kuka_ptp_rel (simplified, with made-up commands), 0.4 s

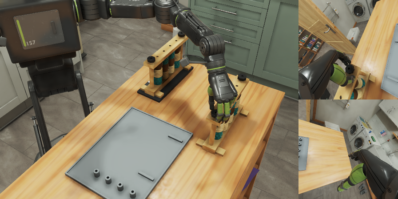R joints 91 33 -55 87 -121 100 -138, 579 -179 341, 0 0 -100, 100 0 0, 96, tips 15 -12 123, 21 106 124, 4 106 125, -13 107 122, -28 104 102. L joints 99 56 -102 54 100 -52 -6, 632 491 183, 1 1 -100, -100 3 -1, 42, tips 15 -18 124, 23 -74 125, 7 -75 126, -10 -41 58, -22 -41 53. Torso joints 454. Base. Camera 1302 27 938, -71 24 -66, 34 94 -2

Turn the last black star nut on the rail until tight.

R: PTP_REL {A1 0.01, A2 -0.06, A3 -0.03, A4 -0.10, A5 -0.03, A6 -0.03, A7 -0.03}
L: PTP_REL {A1 4.69, A2 -3.61, A3 -8.35, A4 7.57, A5 -24.24, A6 -8.35, A7 53.61}
L: GRIP(43.0)
L: SET_thumb({thumb_x -0.7, thumb_y -1.2, thumb_z 0.0})
L: SET_ring({ring_x 0.1, ring_y 0.6, ring_z 4.9})
L: SET_little({little_x 0.3, little_y 0.8, little_z 4.4})
